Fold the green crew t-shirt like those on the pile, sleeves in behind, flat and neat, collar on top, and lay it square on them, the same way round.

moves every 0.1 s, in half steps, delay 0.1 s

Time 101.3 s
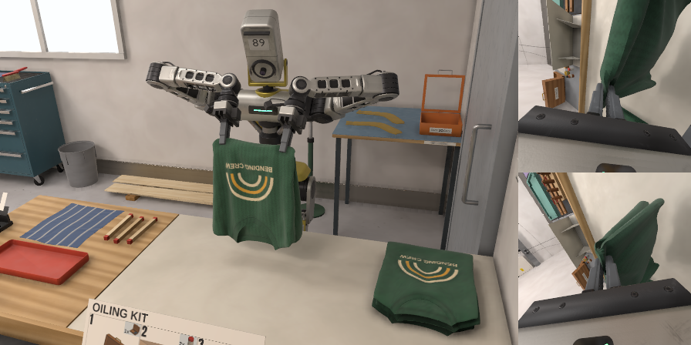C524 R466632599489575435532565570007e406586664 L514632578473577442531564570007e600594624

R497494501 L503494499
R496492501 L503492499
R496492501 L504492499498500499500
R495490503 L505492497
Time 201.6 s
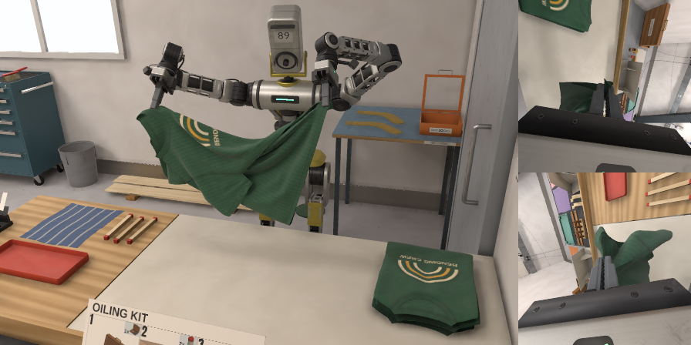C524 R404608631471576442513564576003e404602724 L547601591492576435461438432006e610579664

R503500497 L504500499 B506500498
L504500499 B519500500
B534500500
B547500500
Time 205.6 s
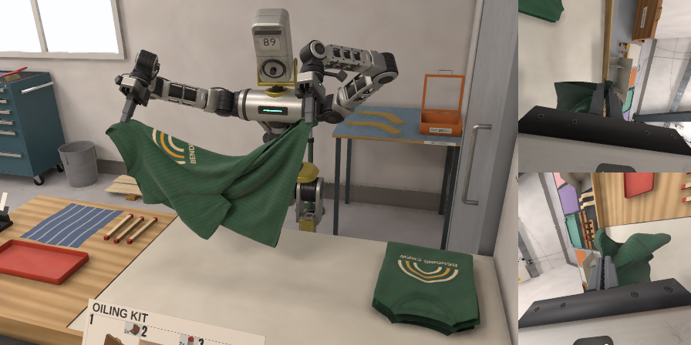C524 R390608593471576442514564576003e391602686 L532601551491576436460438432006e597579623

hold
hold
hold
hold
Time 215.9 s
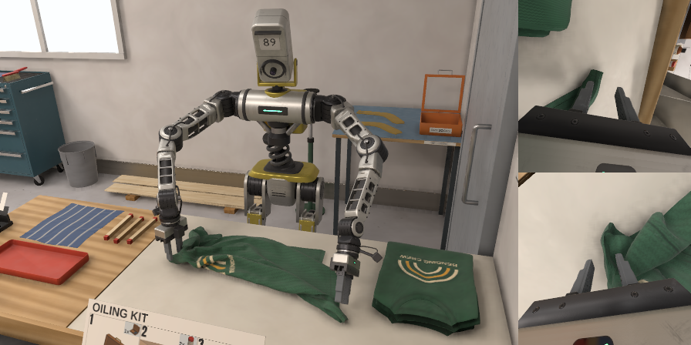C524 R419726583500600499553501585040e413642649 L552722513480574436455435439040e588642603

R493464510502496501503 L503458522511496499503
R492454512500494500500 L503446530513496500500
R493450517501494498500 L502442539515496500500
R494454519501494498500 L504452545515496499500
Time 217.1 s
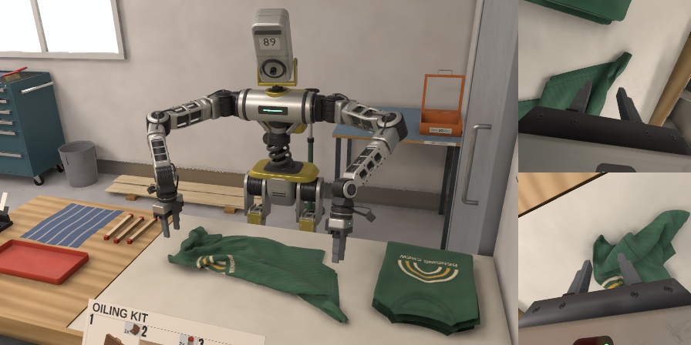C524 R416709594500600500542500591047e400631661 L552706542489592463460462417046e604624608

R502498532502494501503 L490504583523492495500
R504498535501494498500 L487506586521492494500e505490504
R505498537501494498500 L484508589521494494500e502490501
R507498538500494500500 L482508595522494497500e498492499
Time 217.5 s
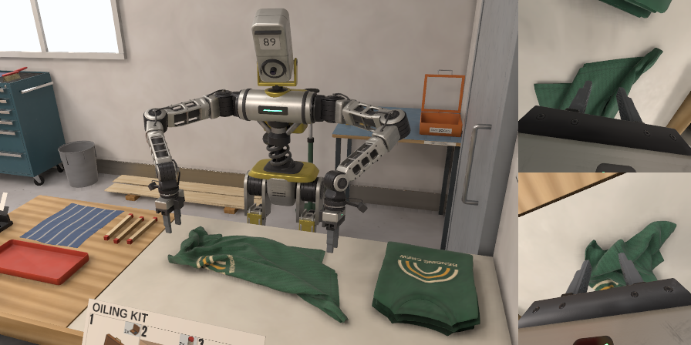C524 R417709601500600500538500593050e396630666 L550707560494597477464477410046e607623610

R507498538500492500500 L481510599522494497500
R507498536500494500500 L483510593520494496500
R506498533500494500500 L485510586518496495500
R506500527 L486510569514496496500
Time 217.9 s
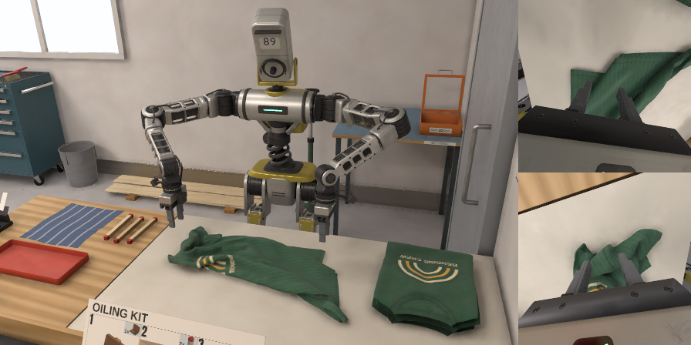C524 R418708609500600500533500594050e392629672 L546709580498600492467492406046e607622610

R505500518 L488508549509498497500
R503500509502498501500 L493504527506498500500
hold
L501500503
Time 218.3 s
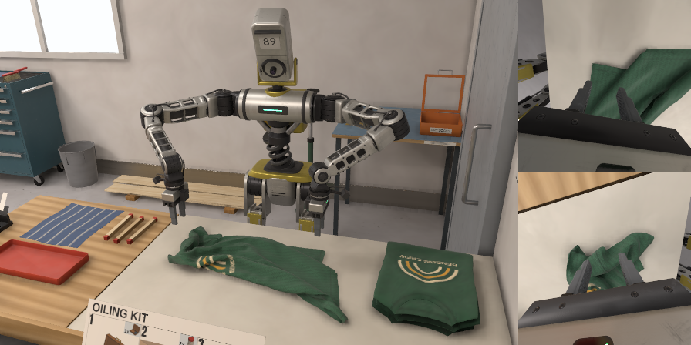C524 R419708614500600500531500595050e391628675 L544711591500600499469499405046e606623609

hold
L500500500
R503504499500498500500 L500504500
R507510498500494500500 L499508502
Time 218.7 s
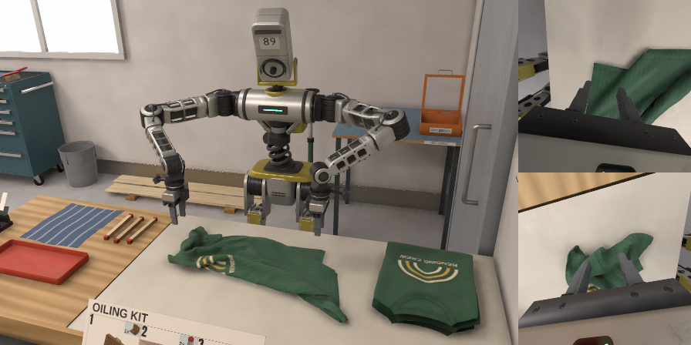C524 R419708614500600501530500595050e391628675 L544711591500600500470500405046e606623610

R512518495500488500500 L501516504
R515526492499484497500e507502483 L503524505501498498500
R516530490499480497500e511510478 L503530505501496498500
R516532488500480500497e510512482 L503532505500496500500
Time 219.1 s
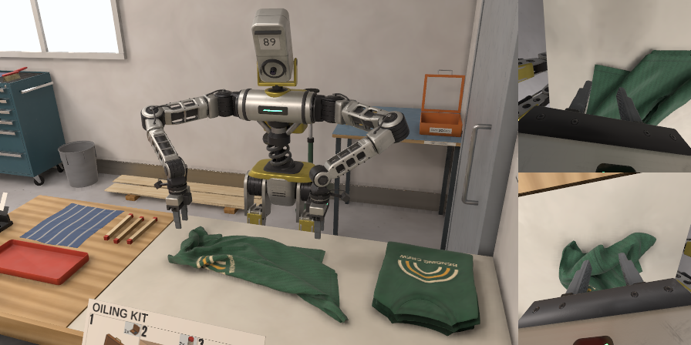C524 R422713612500600500521500598050e392629672 L544715592500600500470500404046e605624609

R515534492500480500500 L501532504499496502500
R512536495500478500500 L501532503500496500500
R508536496498482499500 L501530503500496500500e494522498
R505538497498488499500 L500532500e494524498
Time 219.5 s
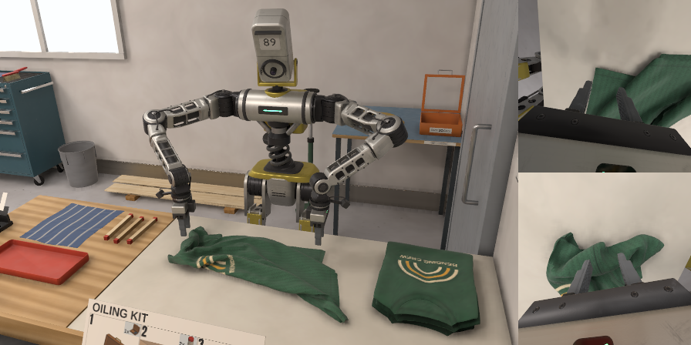C524 R425720611500600500506500600047e395632668 L545722593500600500473500404046e604628608

R503536499500494500500 L500534500
R504536499 L500534500
R503536499 L502534501
R502538501 L500532500e497532503
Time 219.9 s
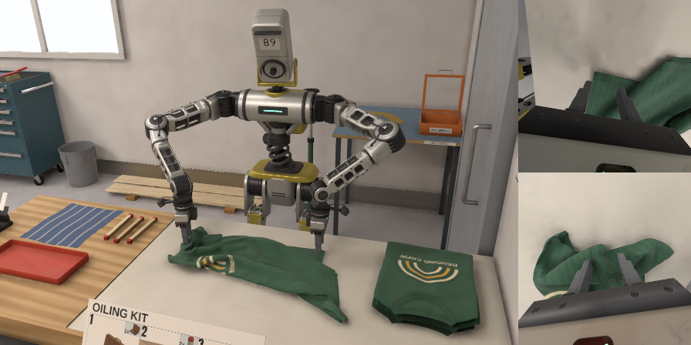C524 R426728610501600500502500600047e396637666 L545729593500600500474500403046e603632608

R500532500 L500528500e499528504
R502524501500500500497 L500520500e496516501
R500512500500500500509 L498512499e496506499
R500506500 Le498504499
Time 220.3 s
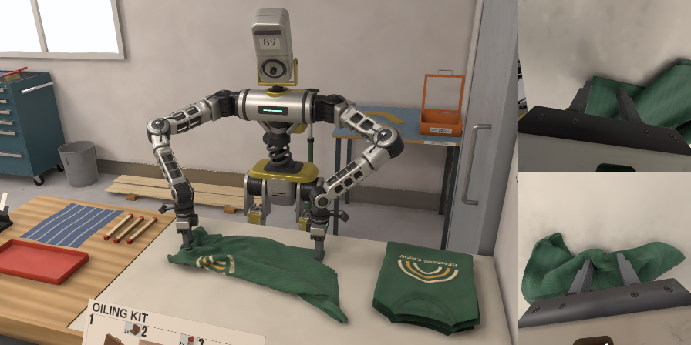C524 R426734610501600500502500600045e398640665 L545734593500600500474500403046e602637608

hold
hold
R500502500500500500500
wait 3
L501502498
R499504502
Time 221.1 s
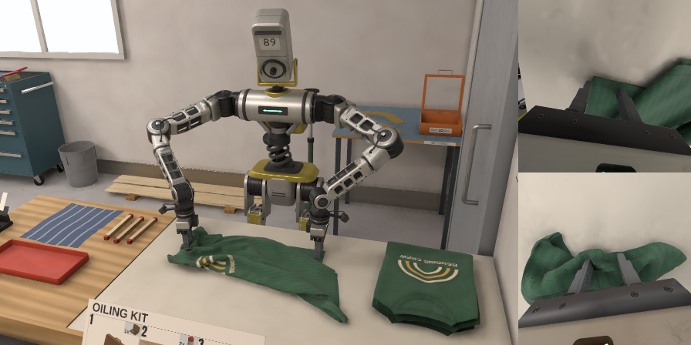C524 R426734610501600500502500600046e398640665 L545734593500600500474500403046e602638608

R499506502 L500504500
R499506502500500500493 L500504500500500500494
L500504500
L500506500
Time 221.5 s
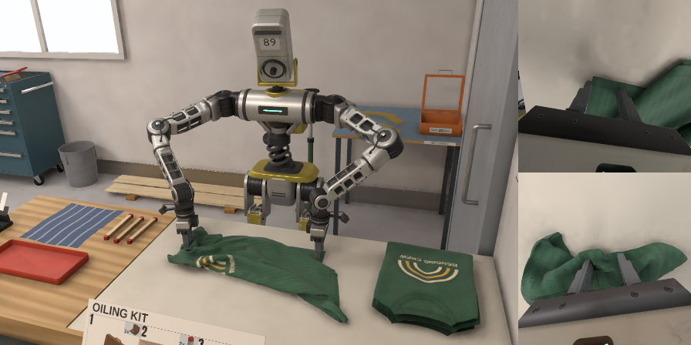C524 R426734610501600499502501600040e398640665 L545735593500600500474500403039e602638608

L500504500500500500497
R499506502 L500504500500500500490
hold
L501504503503500499510
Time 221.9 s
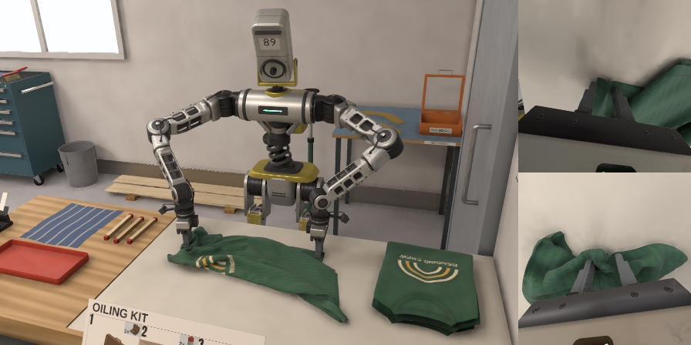C524 R426734610501600499502501600039e398640665 L545735593500600499474499403030e602638608

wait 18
L500506500
hold
R499508504 L500504500
hold
R499506504
hold
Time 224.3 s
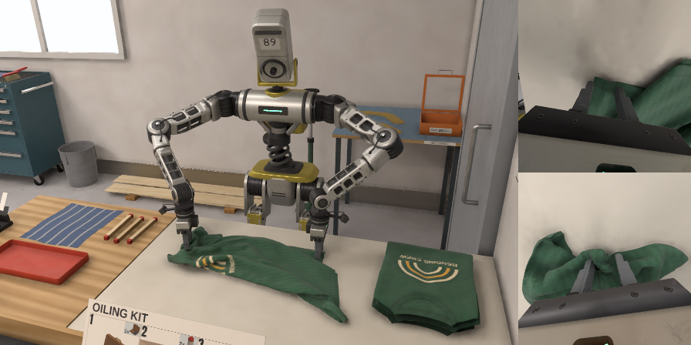C524 R426734610501600498502502600039e398641665 L545735593500600500474500403039e601638608

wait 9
R499508502
hold
R499506504
hold
hold
hold
hold
hold
hold
hold
R499508502504500501493 L500504500500500500493
hold
R501506504
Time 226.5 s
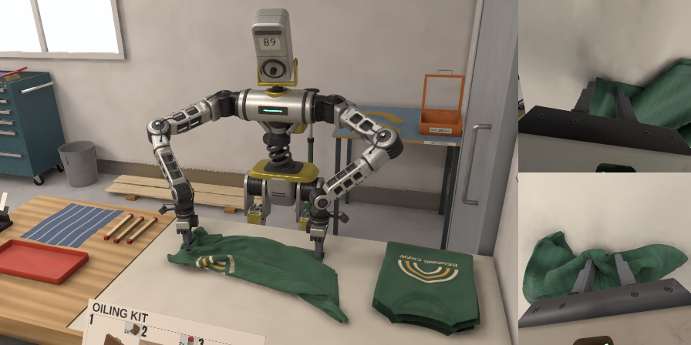C524 R426734610500600499501501600032e398641665 L545735593500600499474500403032e601638608

R500506506503500499500
hold
hold
hold
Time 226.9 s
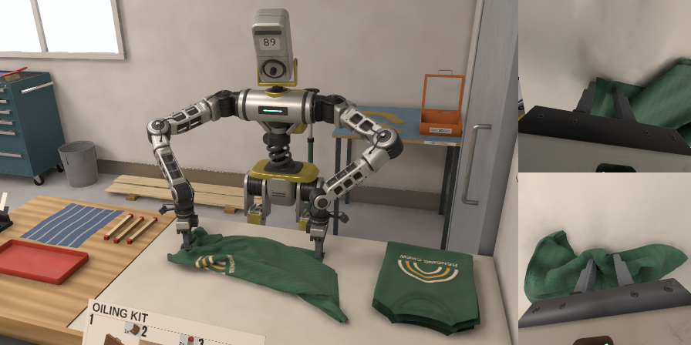C524 R426734610501600499501501600032e398640665 L545735593500600499474499403032e601638608

R499506504
hold
hold
hold
hold
hold
hold
hold
R501504504 L502506501
hold
R499506504 L502504501
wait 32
R499506504502500501493 L502504501503500499493
hold
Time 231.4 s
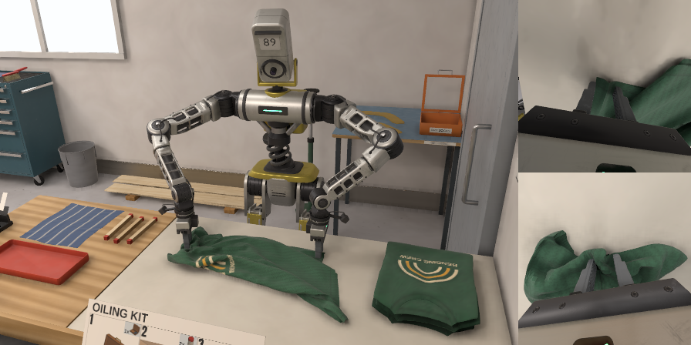C524 R426734610501600499501501600032e398641665 L545735593500600499474499403032e601638608

hold
L500506500500500500497
hold
L501504503
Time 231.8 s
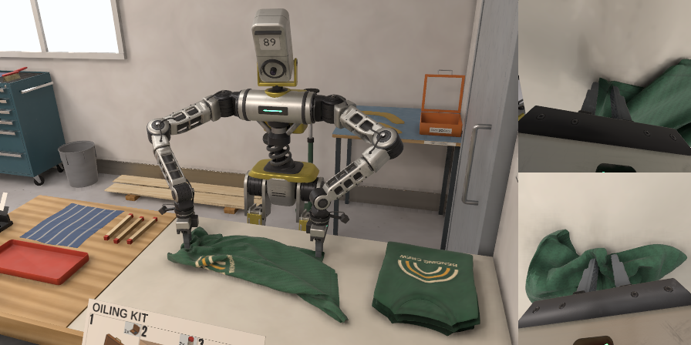C524 R426734610500600499501501600026e398640665 L545735593500600500474500403022e601638608

R501508503503500499493 L501504503502500501496
hold
R499506504 L500506500501500498497
R498506506502500501497
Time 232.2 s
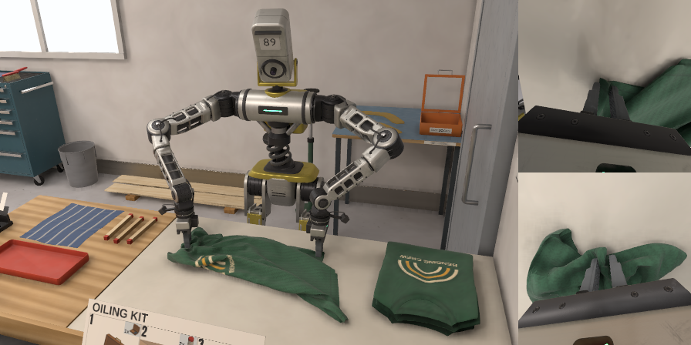C524 R426734610501600499501501600019e398641665 L545735593500600500474500404019e602638608

R499506504502500501493 L502506501500500500496
L502504501502500501500
R501506504504502501494 L501506503502500501493
R501508504502502501494 L500506500501500498494
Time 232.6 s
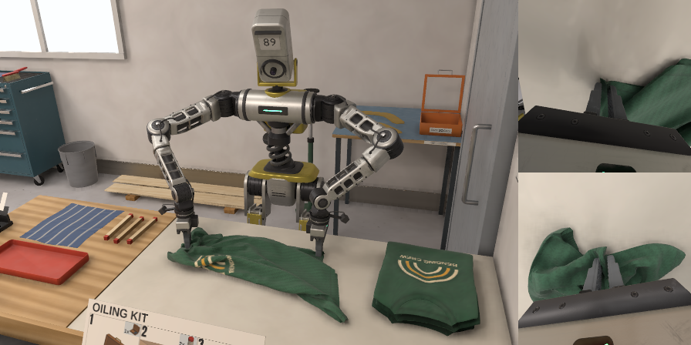C524 R426734610501600499501501600013e398641665 L545735593500600500474500404013e602638608

R499506504503500499500
hold
hold
R501506503502500501490
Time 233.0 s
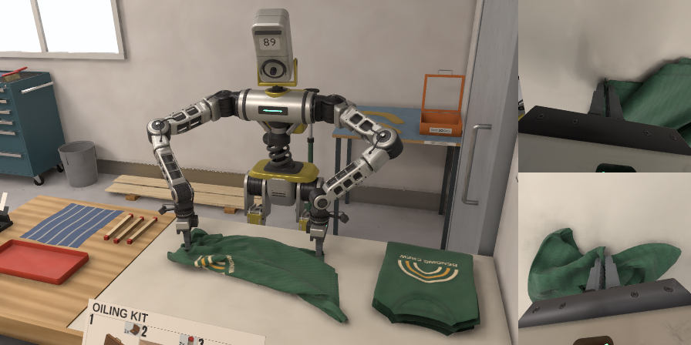C524 R426734610501600499501501600006e398641665 L545735593501600500474500403006e601638608

hold
hold
R499508504
hold
R499506504
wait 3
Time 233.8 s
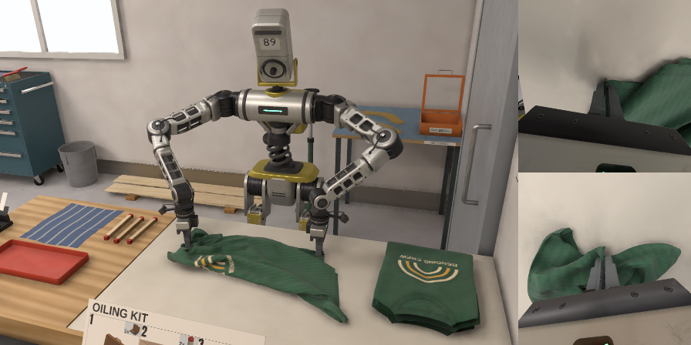C524 R426734610501600499501501600005e398641665 L545735593501600500474500403006e601638608

hold
hold
hold
hold
hold
R499504502
R499506502
hold
hold
hold
hold
hold
R499504502
hold
R499506502
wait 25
R501496504500502500500 L501498496
R500488506500504500500 L502488492499500502500
R499476508497508501500 L503476484497500503500
R501464509496510501500 L502464480
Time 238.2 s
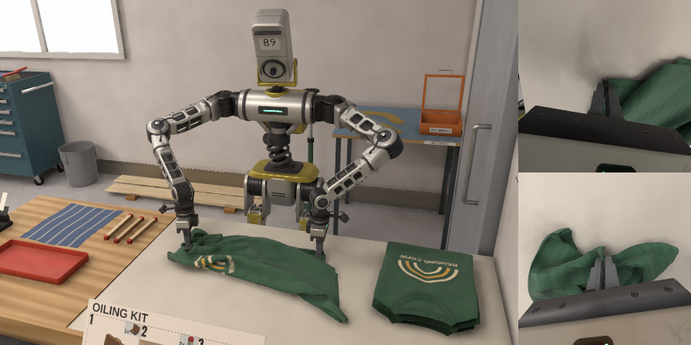C524 R426733611501600499502501600005e398640666 L545734592500600499474500404006e602638608

R503452509496510501500 L502452475496502501500
R501444509496512501500 L503444470493502502500
R499434508493516502500 L505434464493502502500
R499428508493518502500 L507426460493504502500e518462510
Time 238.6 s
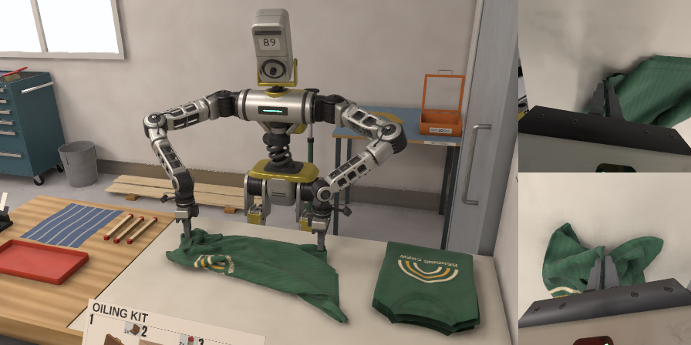C524 R426724613500600496510504599005e394635670 L545724587499600496473496404005e605633610

R498422506493520502500 L506418456492504504500
R499416504491520501500 L504416455491502503500
R497416501491518503500 L504416455491502503500
R496416499489516503500 L504414455489502503500
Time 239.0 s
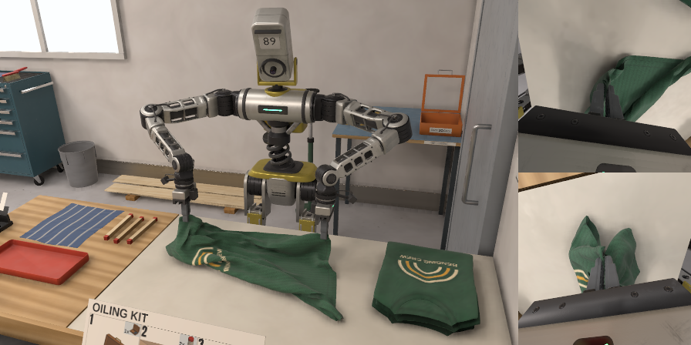C524 R426707614497599490524511596005e390628677 L547707578496599490471489405005e610626612

R494414494486510504500 L502414454486502504500
R492414487484502505500 L501414456482502505500
R490414480483500507500e496468520 L503414459481500507500e516470516
R489414475481500507500e500468513 L502412461481500507500
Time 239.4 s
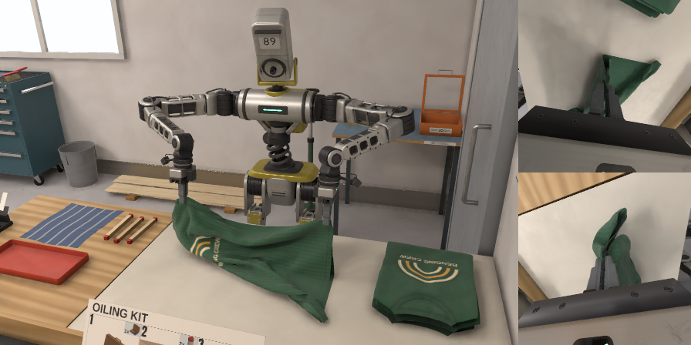C524 R425688613493598480530522593005e388622682 L547689568493598480470478407005e613621615

R486412470481500507500 L502412461481500507500
R484412465482500505500 L502412461481500507500
R483414461481500507500 L502414461482500505500
R484414459481500507500 L502414461482498505500
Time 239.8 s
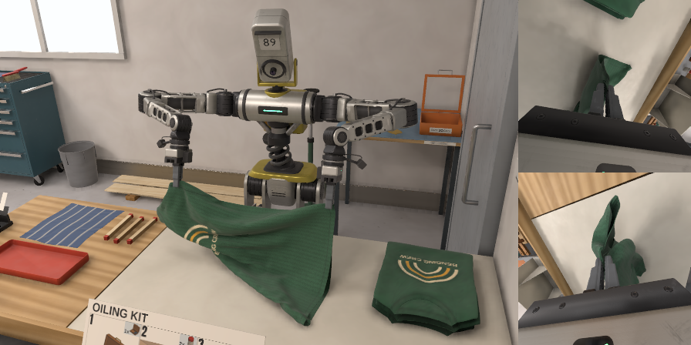C524 R422669607489594467529535589005e388616685 L548670560488593466471464411005e615615617

R483414455481500507500 L500416460481500507500
R482416452481500507500 L500416460481500507500
R482418452481500507500e510472489 L500418460481500507500e496478501
R482418450479500506500e511470487 L496420459481500507500e492476499
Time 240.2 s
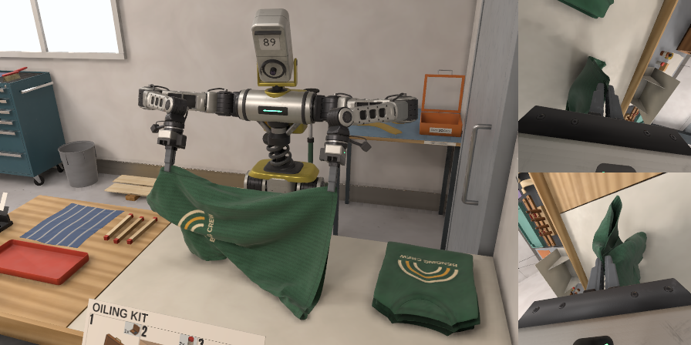C524 R418651597485588454527548583004e389611684 L548651552484587454473451417005e615612618

R482420450479500506500 L496422459479500506500e489478496
R482422450480500508500 L495422456479500506500
R484426451479502508500 L494424454479500506500
R487426450477500507500 L493428451479500506500
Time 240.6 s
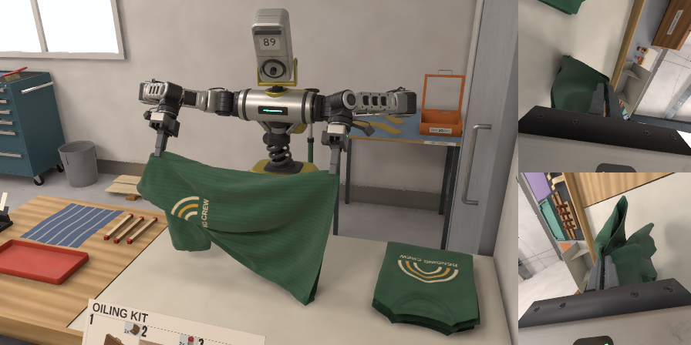C524 R415634586481580442525561576004e392606680 L547634543480579442476439425005e613607618

R485428449474500508500 L491430449477500507500
R486430447472500510500 L490428446472500510500
R486430445470500509500 L489430444469500511500
R485430443470500509500 L489432442469498511500
